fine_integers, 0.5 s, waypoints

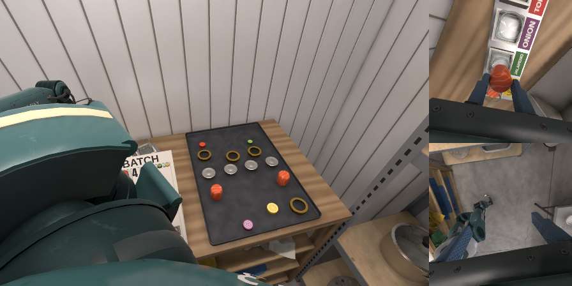R 113 -427 437, 0 0 -100, -34 -94 0, 110. L 70 745 157, 0 -1 -100, -7 -100 1, 40. Base. Head 50 42. Camera 83 64 636, 48 57 -67, 77 -64 0
11275,-42685,43707,30952,-5346,-20,11000,7014,74503,15650,31330,-1037,-64,4035,0,0,0,8721,7313

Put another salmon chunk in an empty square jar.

11265,-42693,43698,30953,-5350,-26,11000,7128,74543,14317,31369,-1028,-75,3752,19,-10,-1,8703,7313
